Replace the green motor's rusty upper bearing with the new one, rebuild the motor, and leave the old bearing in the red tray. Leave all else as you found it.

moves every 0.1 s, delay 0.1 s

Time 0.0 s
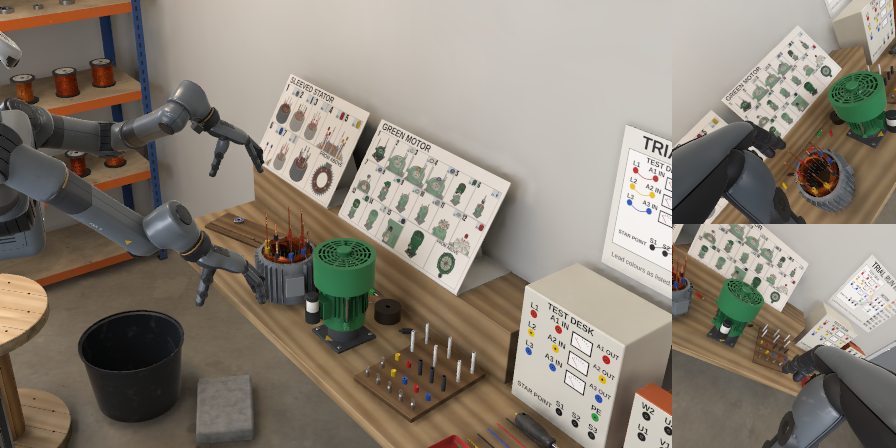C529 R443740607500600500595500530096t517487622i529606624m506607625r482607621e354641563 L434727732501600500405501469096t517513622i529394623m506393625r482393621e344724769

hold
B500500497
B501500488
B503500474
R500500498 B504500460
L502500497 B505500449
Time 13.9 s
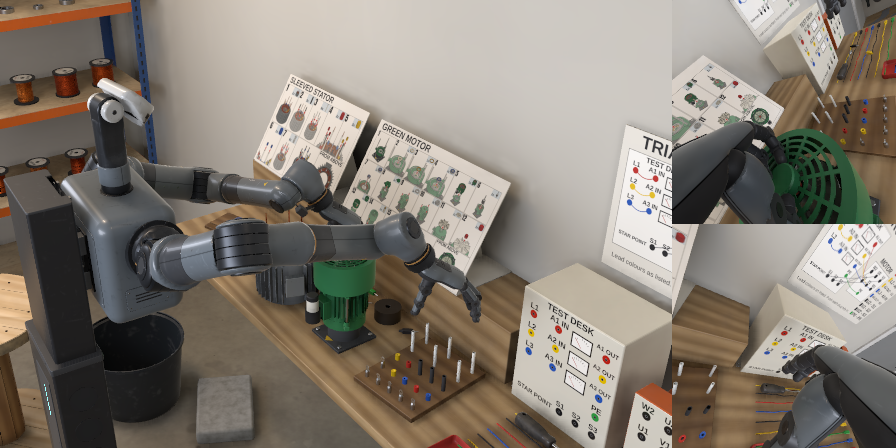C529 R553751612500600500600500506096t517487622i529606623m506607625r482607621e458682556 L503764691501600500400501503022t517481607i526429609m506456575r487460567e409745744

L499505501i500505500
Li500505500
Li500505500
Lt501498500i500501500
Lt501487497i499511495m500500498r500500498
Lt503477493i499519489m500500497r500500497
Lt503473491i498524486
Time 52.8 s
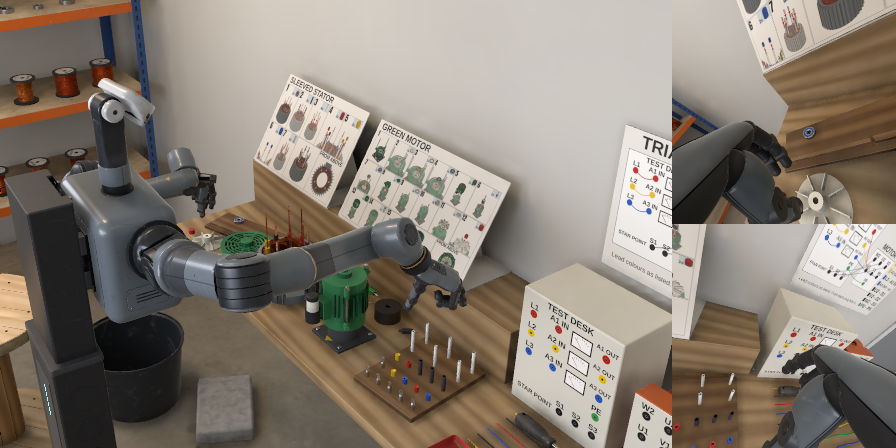C529 R549752619496598517600503506071t517487622i529605624m506544575r487540567e459696548 L399795807500600500479500402037t517480623i526427625m506427625r487460567e315762739

R490503535504494502500e513513505
R489501538503493502500e514511507
R486499541502492501500e515509509
R484497543502491501500e516506512
R483496543501491500500e516503514
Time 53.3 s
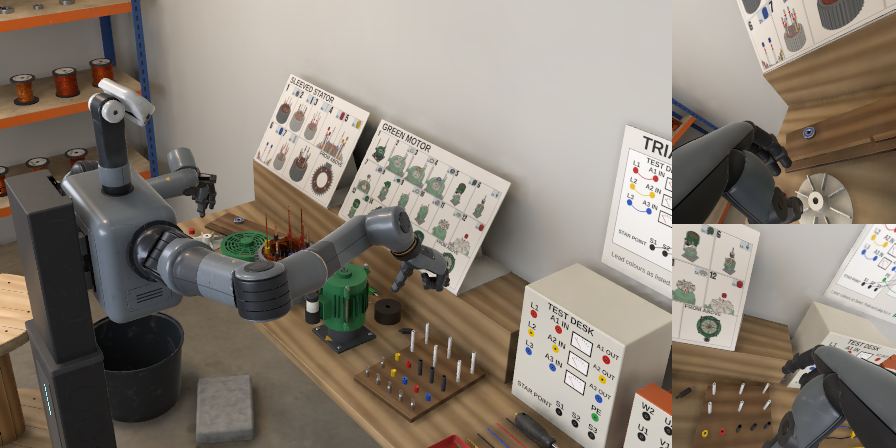C529 R543752638491597521598506517071t517487622i529605624m506544575r487540567e465701551 L399795807500600500479500402037t517480623i526427625m506427625r487460567e315762739

R482494542500490500500e516501516
R480492541499490499500e515499516
R479492540498490498500e515496518
R479492536497490498500e513492518
R479491533496491497500e511489518
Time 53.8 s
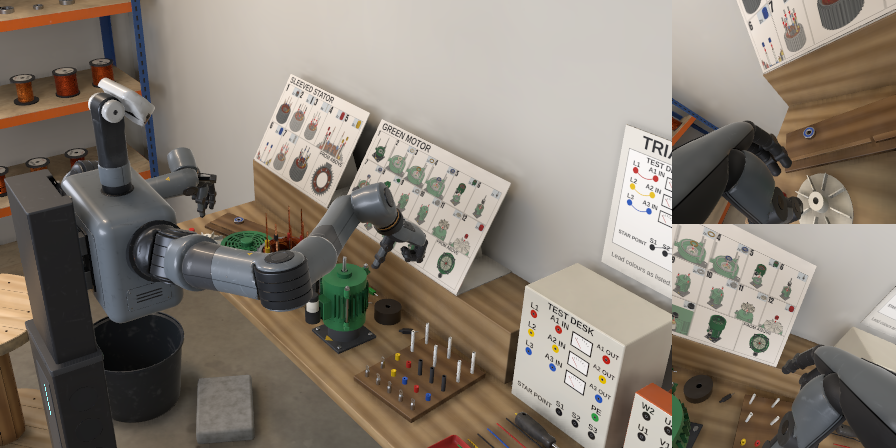C529 R532749661488598516593505536071t517487622i529605624m506544575r487540567e475701562 L399795807500600500479500402037t517480623i526427625m506427625r487460567e315762739

R480490529496491496500e510489519
R481491525496492496500e508489517
R483492522496493496500e506488515
R485492518496494496500e505489514
R486493515496494496500e503488512
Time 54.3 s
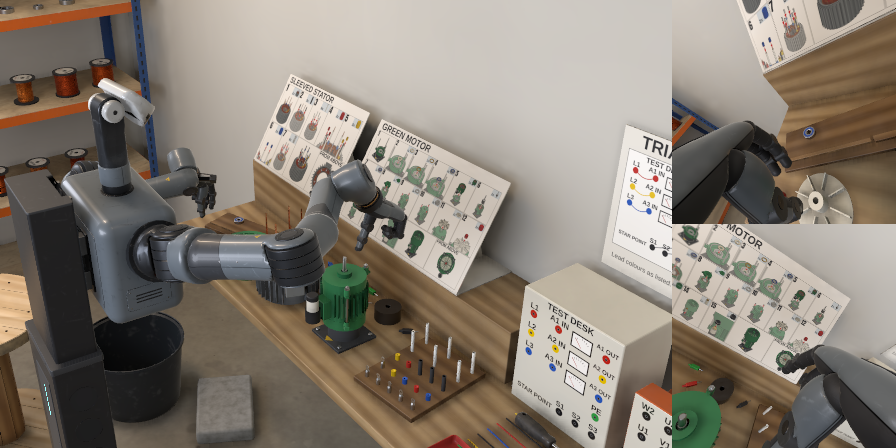C529 R522744674494600507587502549071t517487622i529605624m506544575r487540567e479694571 L399795807500600500479500402037t517480623i526427625m506427625r487460567e315763739

R489494511496495497500e502489510
R491495509497496497500e501489509
R493496507498497497500e500491507
R494496505498498498500e500493506
R496497503498499499500e500495504
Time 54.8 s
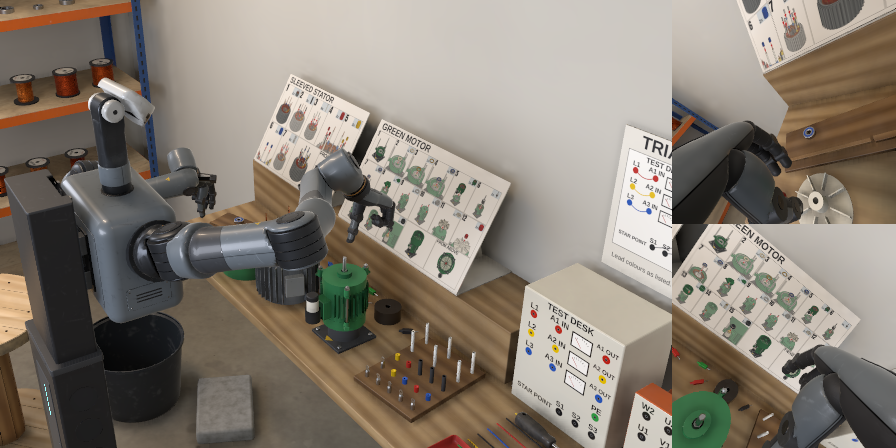C529 R518742679499600501584500555071t517487622i529605624m506544575r487540567e480689575 L399795807500600500479500402037t517480623i526427625m506427625r487460567e315762739

hold
hold
hold
R500518499t500504501i499491501
R500536500t500510502i499485502
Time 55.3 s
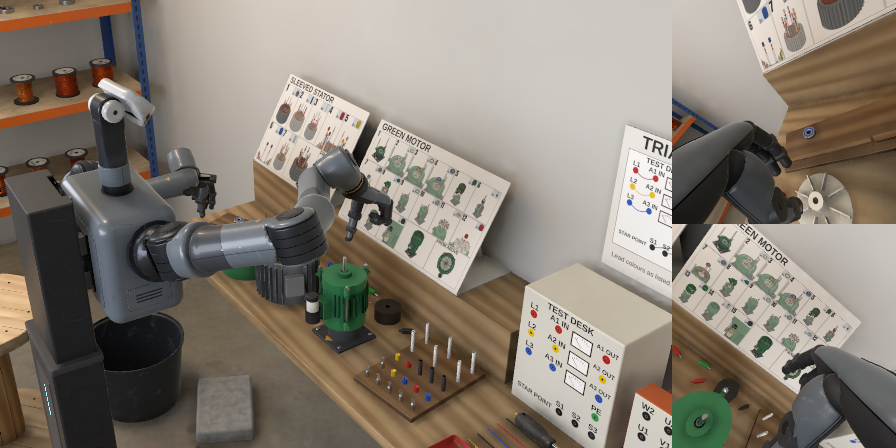C529 R517744679500600500584500555069t517488622i529603624m506544575r487540567e480689576 L399795807500600500479500402037t517480623i526427625m506427625r487460567e315762739

R500544500t500511501i499484497
R500543500t500512501i499487492
R499543500t500511496i499488486
R499539500t500512489i499489488e506513504
R499525499t500512484i499490492e503507503
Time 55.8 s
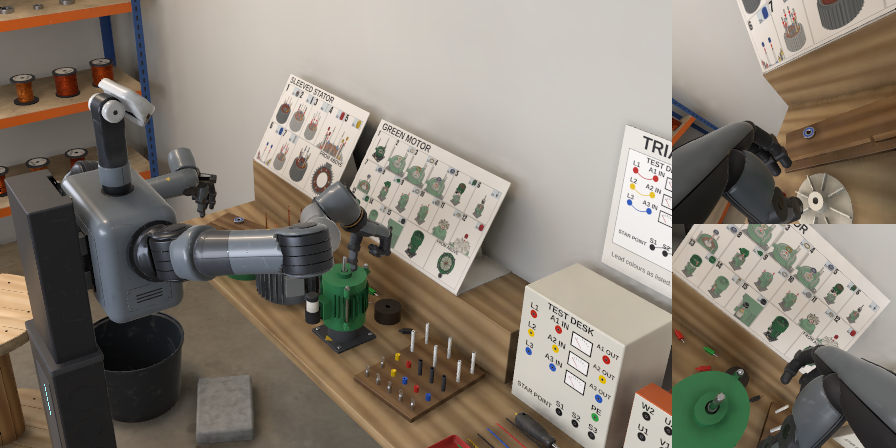C529 R517767679500600499584501555037t517507620i527578612m506544575r487540567e484697578 L399795807500600500479500402037t517480623i526427625m506427625r487460567e315762739

Rt500510487i499490497
Rt500510493i499490499
R500499500t500511498
Rt500512500i499495500
Rt500509500i500496500
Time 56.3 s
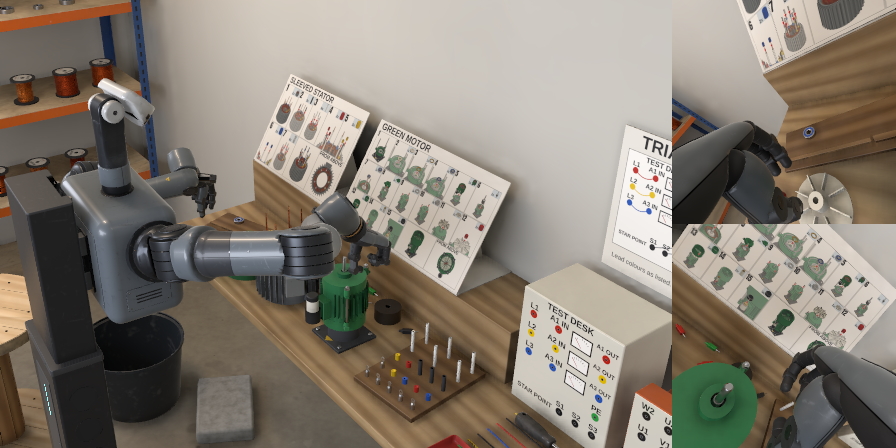C529 R517769679500600500584500555014t517524608i526565609m506544575r487540567e484698578 L399795807500600500479500402037t517480623i526427625m506427625r487460567e315763739

Rt500504500i500499500
Rt501501498i500493497m500500499r500500498
Rt500496500i500499500m500500501r500501500
Rt500501500m500500501
R499500500500504500500t499500501i500504502m500500501r500500501
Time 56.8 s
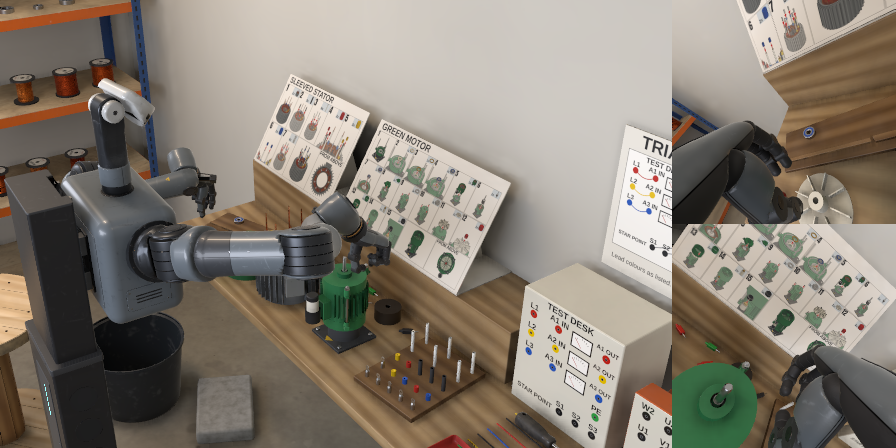C529 R517769679500600500584500555009t518527607i525561608m506544575r487541566e484698578 L399795807500600500479500402037t517480623i526427625m506427625r487460567e315763739

R496500498500516500500t500502500
R493501497500527500500i500501500
R491501496500531499500
R492501496500532499500e507499522
R492501496499533500500e507497526
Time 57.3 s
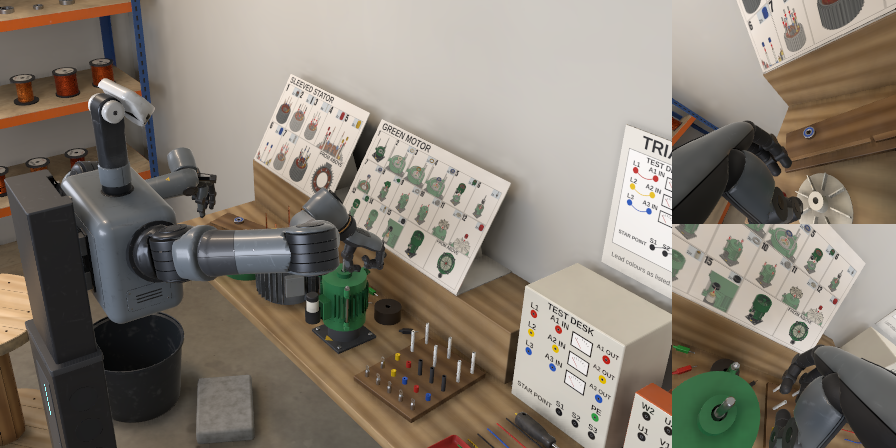C529 R514769678500600501599500513008t517529607i525564609m506544575r487540567e487699585 L399795807500600500479500402037t517480623i526427625m506427625r487460567e315763739

R492501496499532500500
R492501497499532500500
R492501496499532500500
R492501496499532500500
R491501496499532500500e503502525
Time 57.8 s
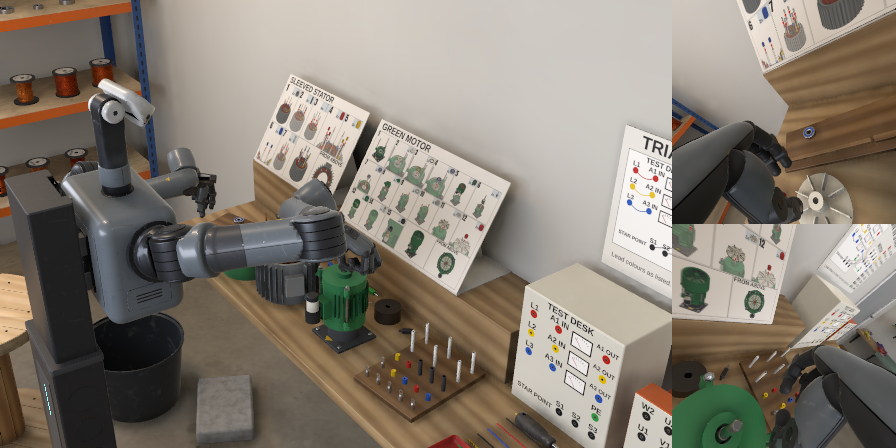C529 R510770675500600500589500455008t517529607i525564609m506544575r487540567e490700599 L399795807500600500479500402037t517480623i526427625m506427625r487460567e315763739

R492501496500532500500e502501523
R492501496500532500500e500495522
R492502497499532500500e496484525
R493503497499529500500e494480525
R495509498500519500500e494484518
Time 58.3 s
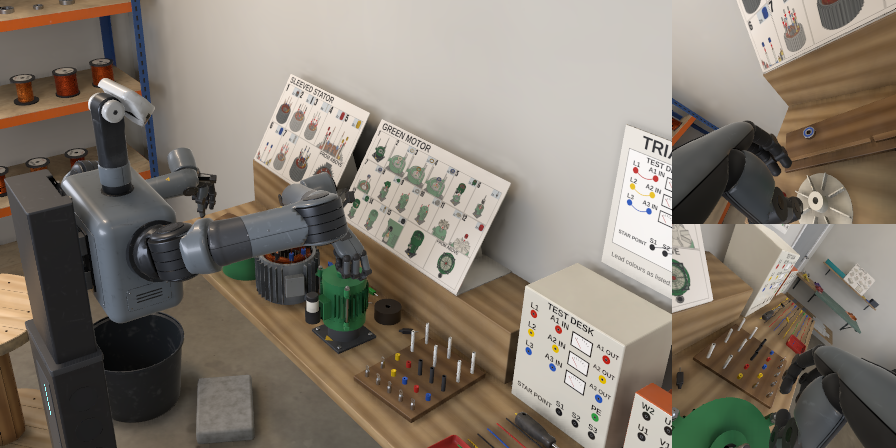C529 R506771673500600500549500413008t517529607i525564609m506544575r487540567e489695611 L399795807500600500479500402037t517480623i526427625m506427625r487460567e315762739

R498512499500509500500e496491512
R500508499e498496506
R500502499
hold
hold
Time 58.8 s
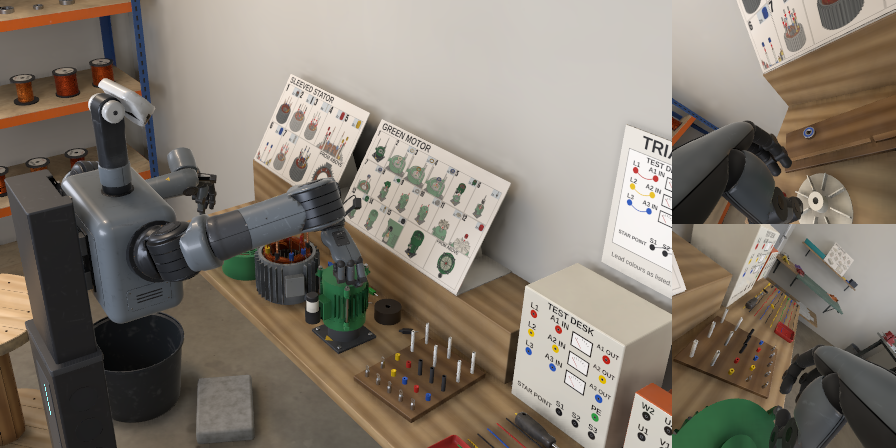C529 R505775673500600500542500409008t517529607i525564609m506544575r487540567e487692614 L399795807500600500479500402037t517480623i526427625m506427625r487460567e315763739

R499505498
R497510496
R498511496
R499509498
R500508500
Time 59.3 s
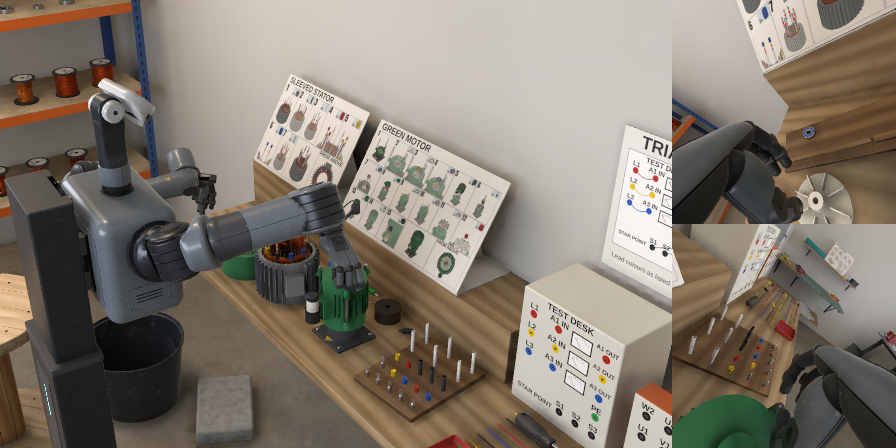C529 R504779672500600500542500409008t517529607i525564609m506544575r487540567e488694614 L399795807500600500479500402037t517480623i526427625m506427625r487460567e315763739

R500507500
R500504500
hold
hold
R501498500i500499500
R501495500t500503500i500495498m500500498r500500499
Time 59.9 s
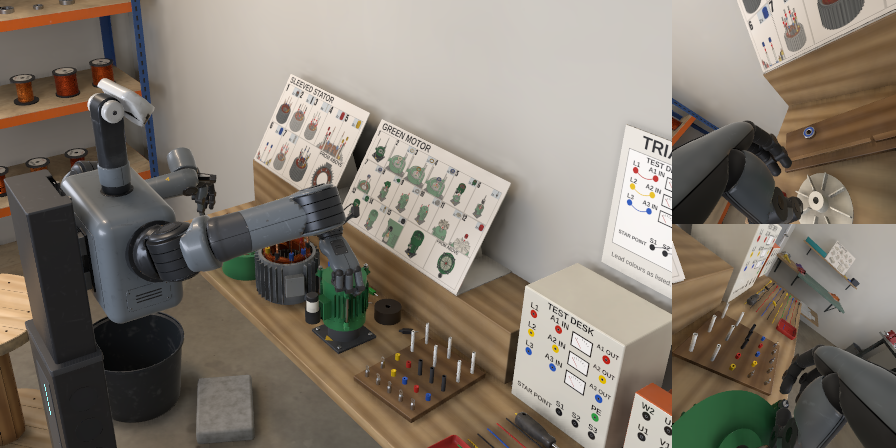C529 R504780672500600500542500409008t518530606i525564609m506544575r487540567e488695614 L399795807500600500479500402037t517480623i526427625m506427625r487460567e315763739

Rt501508497i500491496m500500497r500500497
Rt501511496i499490495m500500497
Rt499499501i500503502m500500501r500500501
Rt499497502
Ri500503503
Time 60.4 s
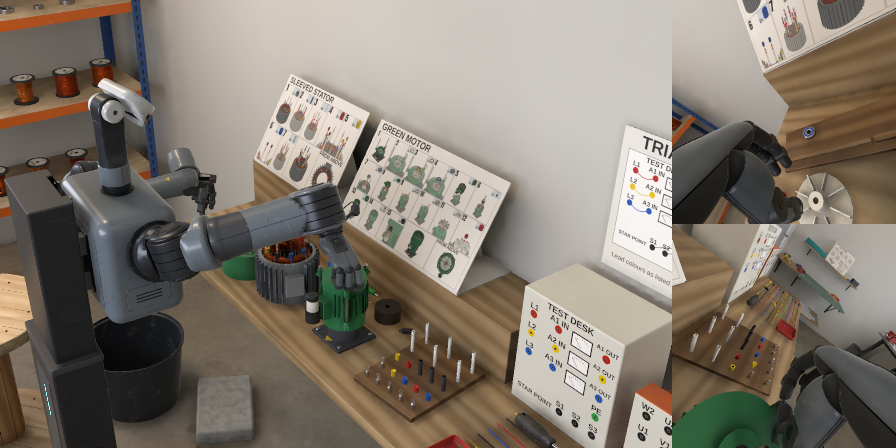C529 R504779672500600500542500409000t518534606i525557607m506544573r487540565e488694614 L399795807500600500479500402037t517480623i526427625m506427625r487460567e315763739

Rt501504499i500494498m500500499r500500499
R500500500500499500500t502512495i499487494m500500497r500500497
R499499500500498500500t500506500i500497501m500500501r500500501
R500499500500498500500t500499501i500498503r500500502
R500500499t501504498i500498500m500500501r500500501
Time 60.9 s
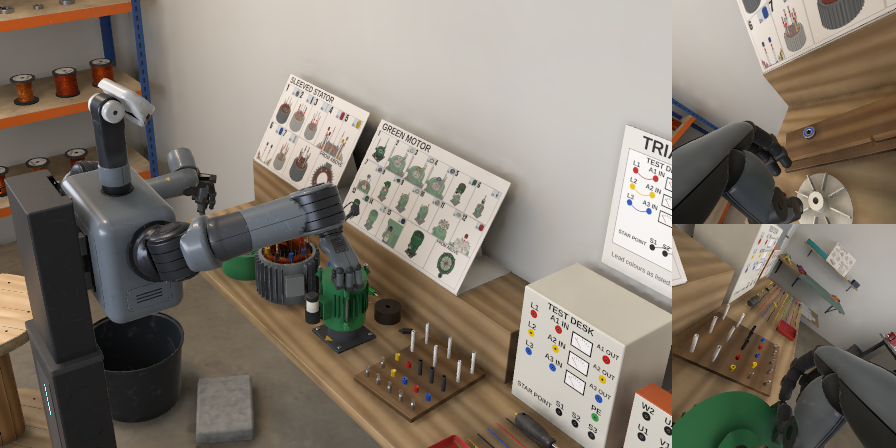C529 R504779672500600500544500410000t517535608i525554607m506544574r487540566e488694614 L399795807500600500479500402037t517480623i526427625m506427625r487460567e315763739

R500501499500498500500t502510494i500493495m500500497r500500497
Rt502516491i499489491
R500501499500498500500m500500497r500500497
Rt503517492i499487492m500500497r500500497
R500500499500495500500m500500497r500500497
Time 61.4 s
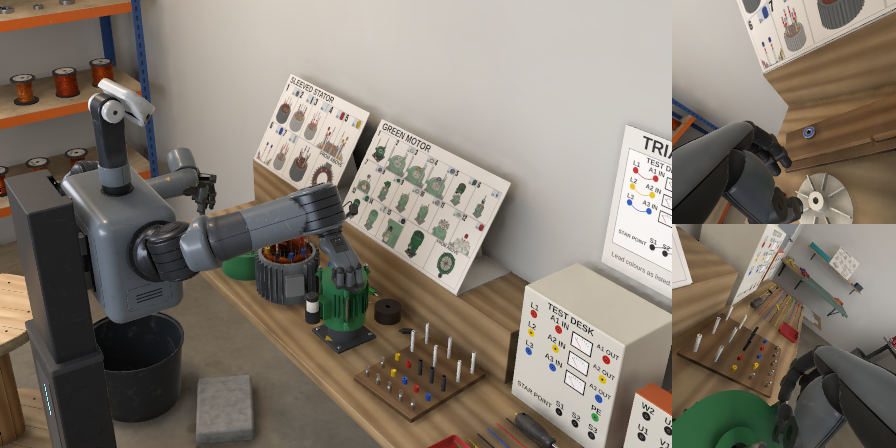C529 R504779672500600500547500412000t517535607i525553608m506544571r487540563e488694613 L399795807500600500479500402037t517480623i526427625m506427625r487460567e315763739

R501501499500477500500m500500497r500500497
R502502499500458500500t503517491i499487491m500500497r500500497e499492476
R502502498500449500500
R504501497500447500500t504517492i499491494m500500497r500501498
R505501498500447501500m500500497e495497454
